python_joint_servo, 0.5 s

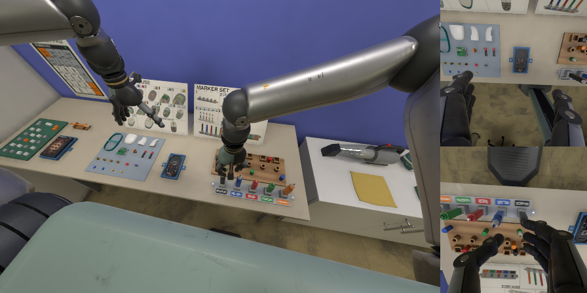R joints 110 4 -111 114 -65 11 98, 392 32 193, 1 0 -100, -17 99 0, 31, tips 0 -25 145, 23 24 147, 0 23 147, -23 23 146. L joints 147 60 -138 116 -83 24 -133, 446 379 329, 0 0 -100, 0 -100 0, 126, tips 0 76 145, 23 -74 147, 0 -74 147, -23 -74 147. Torso joints 811. Base. Camera 126 18 708, 57 12 -81, 21 -98 0
right.servo_j([1.926, 0.070, -1.936, 1.982, -1.126, 0.185, 1.719])
right.gripper.move(0.031)
right.move_thumb(0.000, -0.025, 0.145)
right.move_index(0.023, 0.024, 0.147)
right.move_middle(0.000, 0.023, 0.147)
right.move_ring(-0.023, 0.023, 0.146)
left.servo_j([2.560, 1.042, -2.407, 2.027, -1.442, 0.417, -2.329])
left.gripper.move(0.126)
left.move_thumb(0.000, 0.076, 0.145)
left.move_index(0.023, -0.074, 0.147)
left.move_middle(0.000, -0.074, 0.147)
left.move_ring(-0.023, -0.074, 0.147)
torso.move(0.811)
base.move(0.000, 0.000, 0.000)

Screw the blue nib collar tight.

right.servo_j([1.975, 0.101, -1.994, 2.032, -1.065, 0.190, 1.049])
right.move_index(0.023, 0.024, 0.146)
right.move_middle(0.000, 0.024, 0.147)
